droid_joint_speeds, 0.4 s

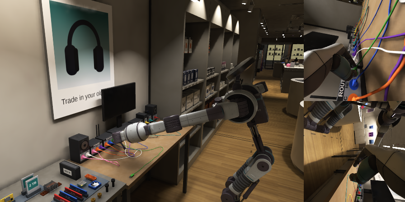R joints 98 104 -101 129 149 -47 -151, 416 -342 138, 61 44 -66, -50 86 11, 16, tips 21 33 153, 23 84 155, 9 54 92. L joints 97 39 -103 31 4 55 28, 991 435 57, 75 -17 -64, -3 96 -29, 0, tips 18 -44 152, 24 -72 155, 9 -55 78. Torso joints 487. Base. Camera -137 1760 835, 49 -84 -24, -86 -50 1

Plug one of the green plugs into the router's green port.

[0.00, -0.01, 0.00, 0.00, 0.00, 0.00, 0.01, 0.86, 0.000, 0.000, 0.000, 0.000, 0.000, 0.000, 0.000, 0.000, 0.000, -0.03, -0.14, 0.01, -0.27, 0.00, 0.13, 0.02, 1.00, 0.000, 0.000, 0.000, 0.000, 0.000, 0.000, 0.000, 0.000, 0.000, 0.000, 0.000, 0.000, 0.000]
